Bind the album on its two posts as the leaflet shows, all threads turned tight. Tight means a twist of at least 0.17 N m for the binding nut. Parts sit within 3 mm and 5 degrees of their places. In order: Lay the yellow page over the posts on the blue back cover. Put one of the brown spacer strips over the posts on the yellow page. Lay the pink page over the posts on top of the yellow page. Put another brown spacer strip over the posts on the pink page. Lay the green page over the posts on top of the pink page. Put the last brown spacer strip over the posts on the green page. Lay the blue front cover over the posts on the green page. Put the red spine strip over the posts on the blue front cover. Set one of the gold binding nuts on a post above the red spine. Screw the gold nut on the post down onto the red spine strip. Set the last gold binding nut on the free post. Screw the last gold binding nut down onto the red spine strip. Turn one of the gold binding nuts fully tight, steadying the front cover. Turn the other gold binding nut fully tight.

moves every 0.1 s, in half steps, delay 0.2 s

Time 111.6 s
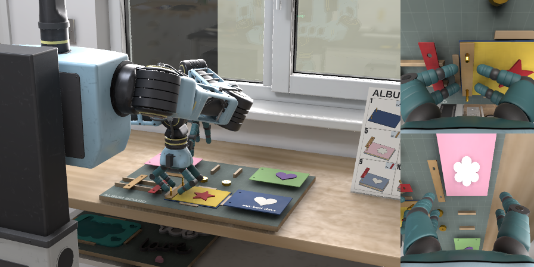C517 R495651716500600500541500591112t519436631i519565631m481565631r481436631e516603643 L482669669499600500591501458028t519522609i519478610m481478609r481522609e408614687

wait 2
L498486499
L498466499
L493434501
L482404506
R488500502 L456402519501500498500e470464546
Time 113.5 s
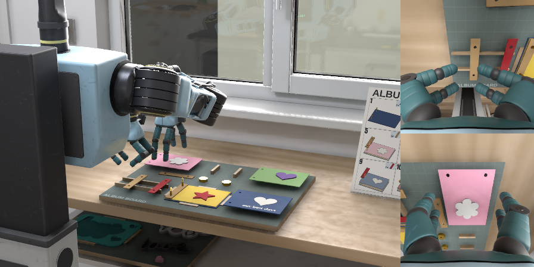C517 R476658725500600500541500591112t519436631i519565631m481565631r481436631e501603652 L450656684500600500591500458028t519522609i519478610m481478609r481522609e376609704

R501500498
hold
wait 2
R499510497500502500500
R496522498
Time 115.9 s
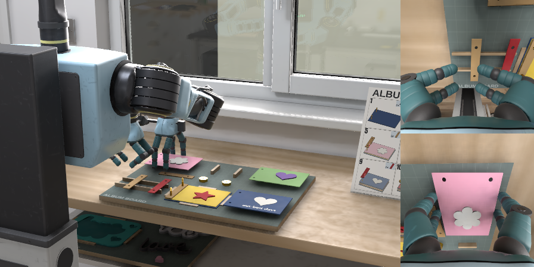C517 R476665725500600500542500591103t519441631i519560631m481559631r481440631e499605652 L449656684500600500591500458028t519522609i519478610m481478609r481522609e376609704

hold
hold
R499488497
R500474496
R502452490e512494496
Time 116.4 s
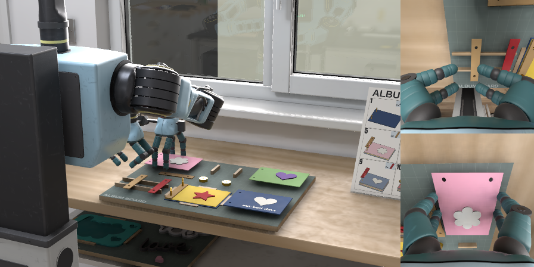C517 R476665725500600500542500591102t519441631i519559631m481559631r481441632e499605652 L449656684500600500591500458028t519522609i519478610m481478609r481522609e376609704

R507440477
R518444440
R531460398
R541478363
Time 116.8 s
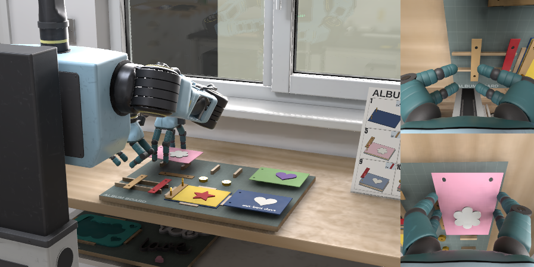C517 R477656720500600500542500591102t519441631i519559631m481559631r481441632e504604650 L449656685500600500591500458028t519522609i519478610m481478609r481522609e376609704

R545490343
R548496336497500501500
R547500333
R546500335497498501500e581508367
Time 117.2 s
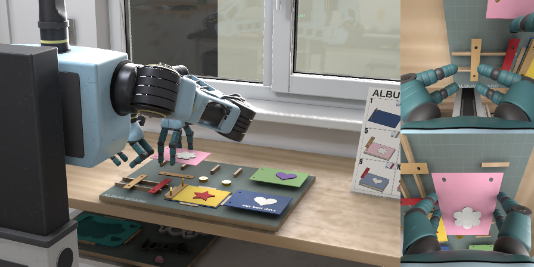C517 R484654700500600502542499591102t519441631i519559631m481559631r481441632e522609634 L450656684500600500591500458028t519522609i519478610m481478609r481522609e376609704

R544502341
R538504360496498500500
R530510385
R518518423
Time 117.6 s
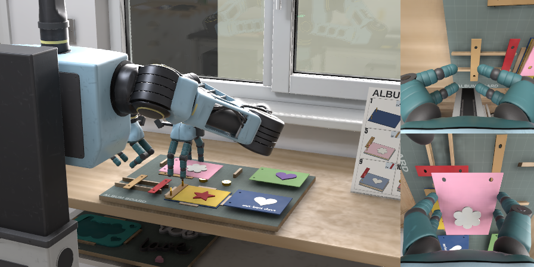C517 R491654674500600502541498591102t519441631i519559631m481559631r481441632e534609612 L450656684500600500591500458028t519522609i519478610m481478609r481522609e376609704

R510528454
R504526480
R501518492
L498500499
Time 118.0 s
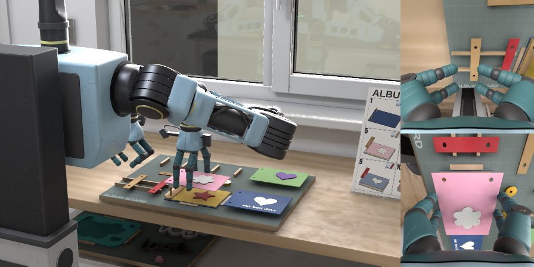C517 R493657664500600500541500591102t519441631i519559631m481559631r481441632e537608602 L450656684500600500591500458028t519522609i519478610m481478609r481522609e376609704

R498504499
hold
hold
hold
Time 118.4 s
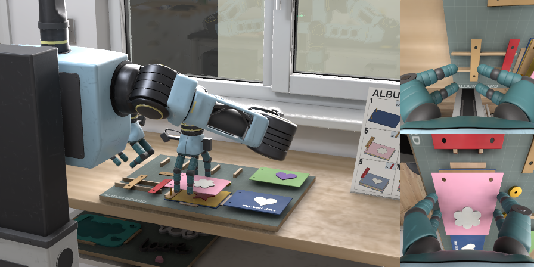C517 R494659664500600500541500591102t519441631i519559631m481559631r481441632e537608602 L450656684500600500591500458028t519522609i519478610m481478609r481522609e376609704

R498504499
R498506499501500498500
R497508497
R496508498
R497506501
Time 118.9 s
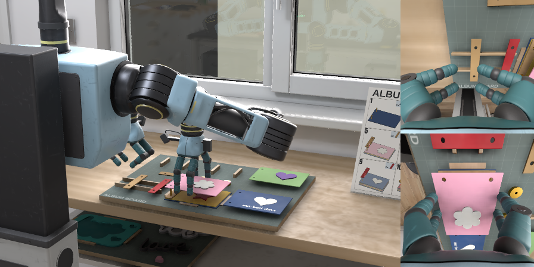C517 R494660664500600500541500591102t519441631i519559631m481559631r481441632e537608602 L450656684500600500591500458028t519522609i519478610m481478609r481522609e376609704

R498506504
R498504499
R496504494
R499504493
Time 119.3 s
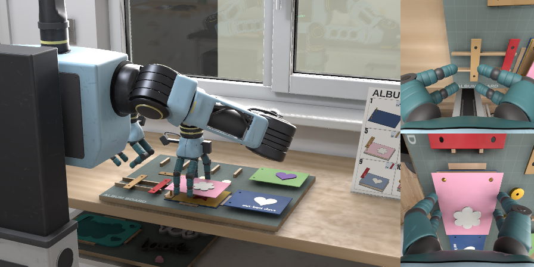C517 R494661665500600500541500591102t519441631i519559631m481559631r481441632e537609602 L450656684500600500591500458028t519522609i519478610m481478609r481522609e376609704

R502504494
R503502499
R497504501
R496508500
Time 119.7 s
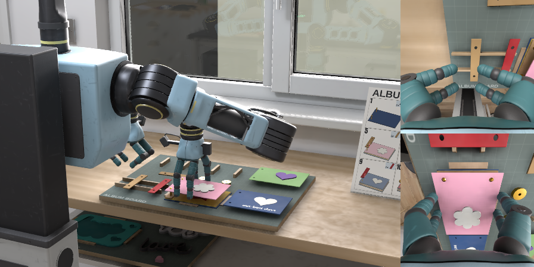C517 R494662664500600500541500591102t519441631i519559631m481559631r481441632e537609601 L450656684500600500591500458028t519522609i519478610m481478609r481522609e376609704

R496512500
R498516499
R498518499
hold
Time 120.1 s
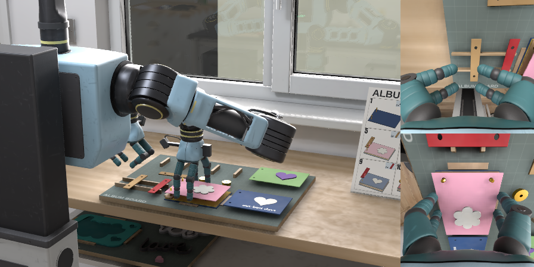C517 R494664664500600500541500591102t519441631i519559631m481559631r481441632e537609602 L450656684500600500591500458028t519522609i519478610m481478609r481522609e376609704

hold
hold
hold
Ri500494502m500493502r500506502 L507490494
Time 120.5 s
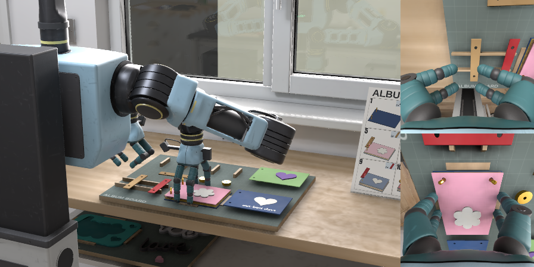C517 R494665664500600500541500591102t519441631i519559631m481559631r481441632e536610601 L450656684500600500591500458028t519522609i519478610m481478609r481522609e376609704

Rt500502501i500498501m500498501r500502501 L516486492
Rt500499500i500501500m500501500r500499500 L522498488
R499496497t500496500i500503500m500503500r500497500 L525516486
R499478497t500495500i500504500m500504500r500495500 L518528488
R502458501 L509530493
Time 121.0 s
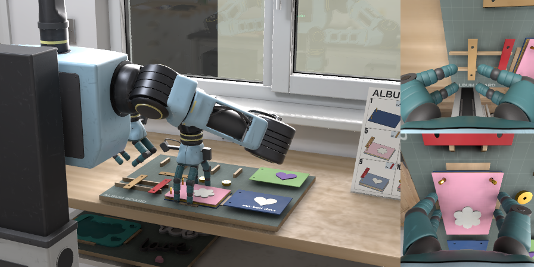C517 R494665664500600500541500591104t519441631i519561631m481560631r481440632e536610601 L452655683500600500591500458028t519522609i519478610m481478609r481522609e380609703

R523440512r500498500 L502520496
R553434524t500499500 L498512499
R589450541
R615472551 L498502499
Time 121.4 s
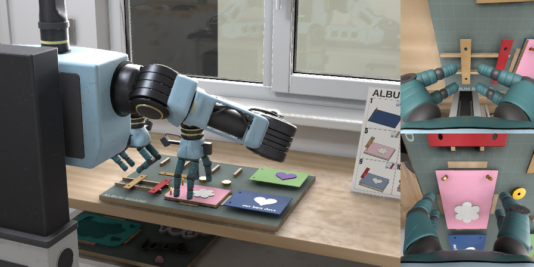C517 R497657666500600500541500591112t519436631i519565631m481564631r481436632e538607602 L454660682500600500591500458028t519522609i519478610m481478609r481522609e381611702

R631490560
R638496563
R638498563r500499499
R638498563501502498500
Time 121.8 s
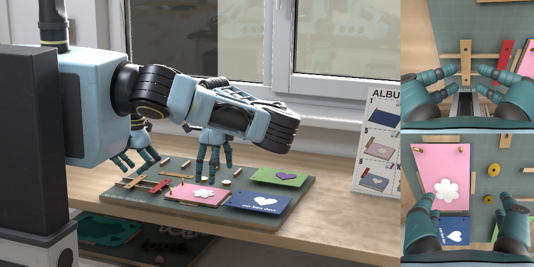C517 R517654675499600500541501591112t519435631i519565631m481564631r481436632e539603602 L454660682500600500591500458028t519522609i519478610m481478609r481522609e381611702

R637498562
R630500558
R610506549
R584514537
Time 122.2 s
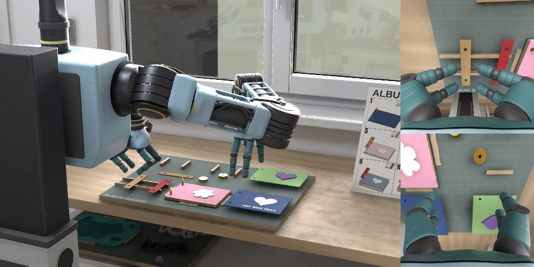C517 R537654684499600499542501591112t519435631i519565631m481564631r481435631e538601609 L454660682500600500591500458028t519522609i519478610m481478609r481522609e381611702

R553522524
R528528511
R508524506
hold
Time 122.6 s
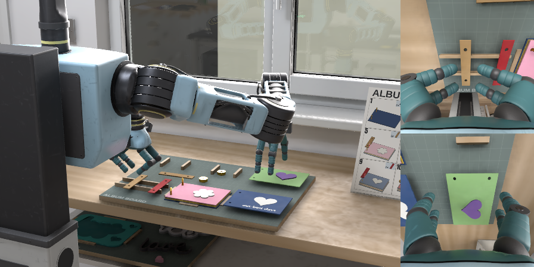C517 R551657690499600500542501591112t519435631i519565631m481564631r481435631e537601615 L454660682500600500591500458028t519522609i519478610m481478609r481522609e381611702

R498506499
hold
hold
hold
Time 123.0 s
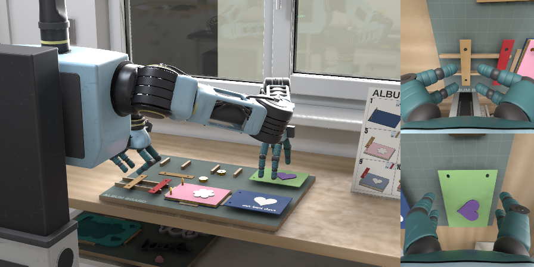C517 R551659690500600500542500591112t519435631i519565631m481564631r481435631e536602615 L454660682500600500591500458028t519522609i519478610m481478609r481522609e381611702

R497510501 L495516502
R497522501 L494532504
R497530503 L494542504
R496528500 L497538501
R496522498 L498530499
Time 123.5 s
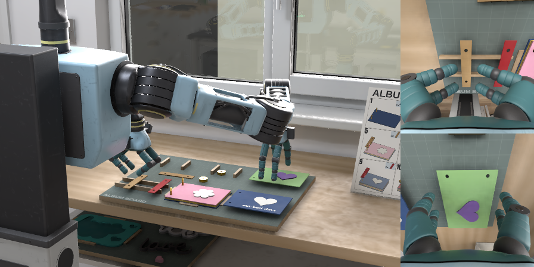C517 R551661690500600500542500591112t519435631i519565631m481564631r481435631e536603616 L454663683500600500591500458028t519522609i519478610m481478609r481522609e380612702

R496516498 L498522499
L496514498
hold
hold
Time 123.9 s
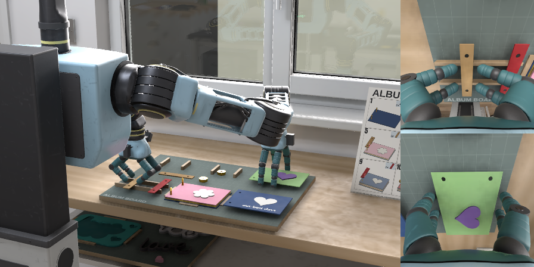C517 R551665691500600500542500591112t519435631i519565631m481564631r481435631e535604616 L454668683500600500591500458028t519522609i519478610m481478609r481522609e380613701

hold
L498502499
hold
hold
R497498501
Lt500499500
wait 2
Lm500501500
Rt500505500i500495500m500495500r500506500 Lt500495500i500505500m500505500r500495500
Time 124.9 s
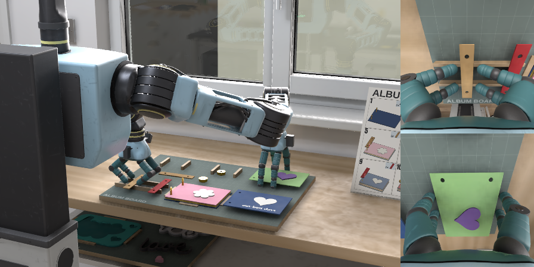C517 R551666691500600500542500591112t519435631i519565631m481564631r481435631e535604616 L454668683500600500591500458027t519521609i519478609m481478609r481522609e380614701

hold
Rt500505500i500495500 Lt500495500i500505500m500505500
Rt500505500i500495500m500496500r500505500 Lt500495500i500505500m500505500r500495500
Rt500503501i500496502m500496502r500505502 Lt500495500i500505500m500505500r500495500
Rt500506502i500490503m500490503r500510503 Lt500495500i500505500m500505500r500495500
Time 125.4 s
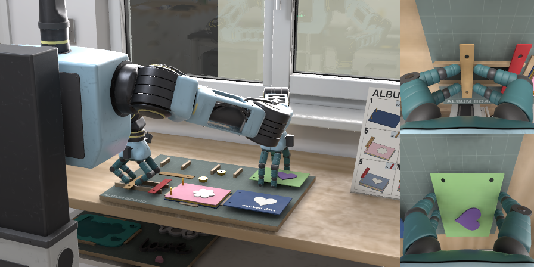C517 R551666691500600500542500591104t519440631i519561631m481561631r481440631e535604616 L454668683500600500591500458016t519516609i519483609m481483609r481517609e380614701

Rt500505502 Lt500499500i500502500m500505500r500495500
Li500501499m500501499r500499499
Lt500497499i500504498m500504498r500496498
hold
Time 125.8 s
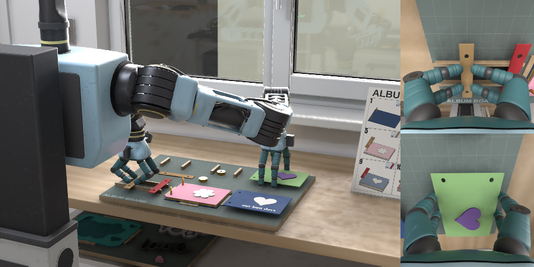C517 R551666691500600500542500591103t519441632i519560632m481560632r481441631e535604616 L454668683500600500591500458010t519513609i519486609m481487609r481513609e380613701

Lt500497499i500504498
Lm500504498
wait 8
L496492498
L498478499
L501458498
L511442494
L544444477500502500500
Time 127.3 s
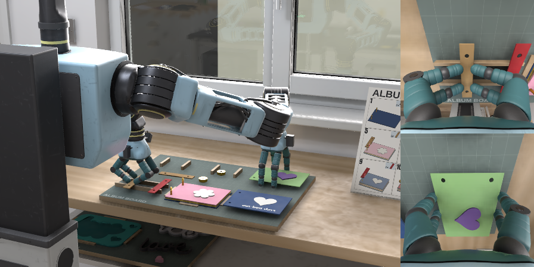C517 R551666691500600500542500591103t519441632i519560632m481560632r481441631e535604616 L454667683500600500591500458010t519512609i519486609m481487609r481513609e380613702

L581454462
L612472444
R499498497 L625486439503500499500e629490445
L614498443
